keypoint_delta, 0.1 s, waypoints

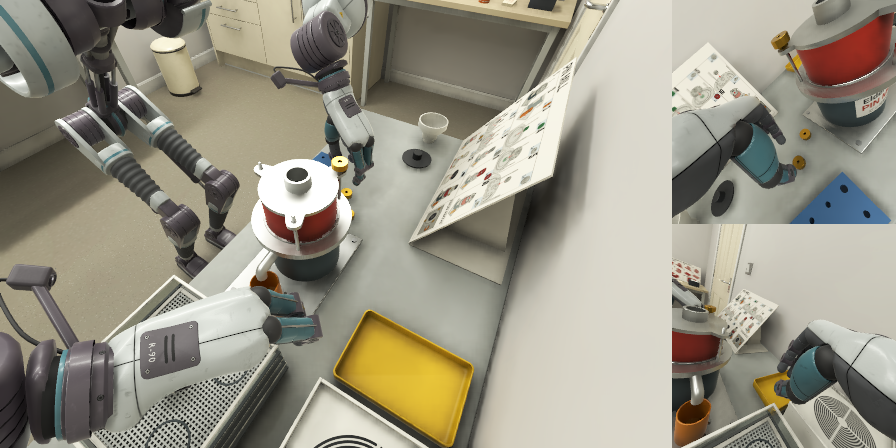R -63 360 135, 36 87 32, 89 -43 16, 15, tips 21 40 153, 30 76 154, 6 75 154. L 28 458 527, 0 100 0, -64 0 77, 25, tips 22 -26 153, 22 -89 155, 9 -55 93. Base. Camera 540, 0 77 63, 100 -1 0

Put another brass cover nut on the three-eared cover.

R501499501495503498503500499t499500499i500500500m500500500 L501539499502501496497500503t500500500i500501500m499500500 B500500500
